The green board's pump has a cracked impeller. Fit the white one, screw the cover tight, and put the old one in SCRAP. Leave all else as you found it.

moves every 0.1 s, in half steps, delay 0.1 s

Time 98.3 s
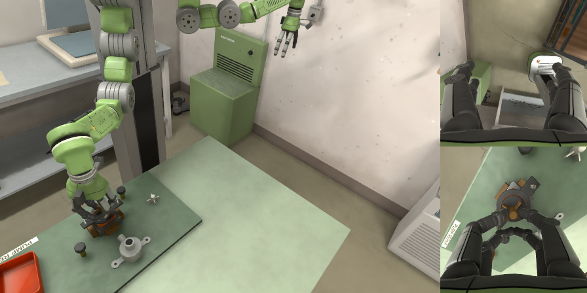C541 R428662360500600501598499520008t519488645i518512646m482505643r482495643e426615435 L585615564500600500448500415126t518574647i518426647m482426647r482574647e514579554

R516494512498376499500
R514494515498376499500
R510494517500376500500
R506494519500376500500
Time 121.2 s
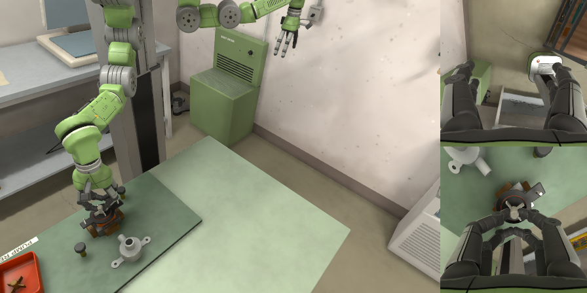C541 R427664369500600499400500498007t519490644i518513645m482504643r482495643e426608446 L585615564500600500448500415126t518574647i518426647m482426647r482574647e514579554

R515514496501610498500
R515520493501618498500r500536473
R513526492501622498500
R511530491504622498500
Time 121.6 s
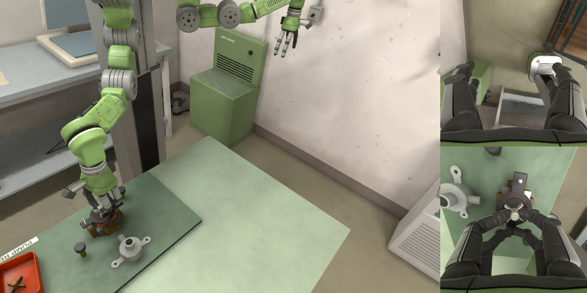C541 R430664367499600498430501571006t518491644i518513645m482504643r482495643e427611444 L585615564500600500448500415126t518574647i518426647m482426647r482574647e514579554

R508534489504618498500
R505534489502604497500
R501530491502584497500
R500520497505550496500
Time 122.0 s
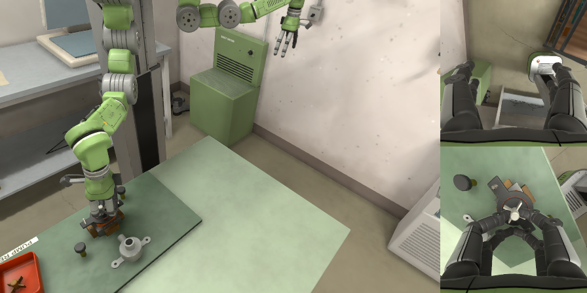C541 R432665364498600497495503600007t518491643i518513645m482504643r482495643e427613441 L585615565500600500448500415126t518574647i518426647m482426647r482574647e514579554

R499508502
R499500504503506495500
R499494504
R499494504
